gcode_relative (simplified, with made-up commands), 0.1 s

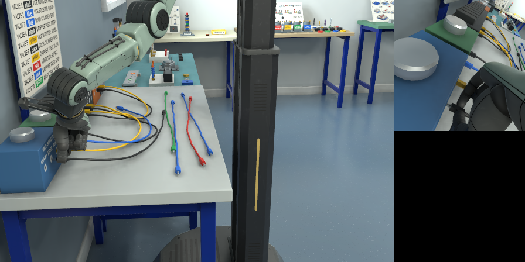R 452 402 896, 18 6 -98, 0 -100 -6, 0, tips 21 41 129, 24 67 132, 8 54 75, -14 52 67. Base. Camera 133 1444 1357, -3 -94 -35, -100 4 -1

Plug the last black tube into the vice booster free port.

G91 G1 X0.0 Y0.0 Z0.0 A0.0 B0.0 C0.0 S0.0
M100 (thumb) -0.2 2.1 -1.1
M100 (index) 0.0 -1.9 -1.0
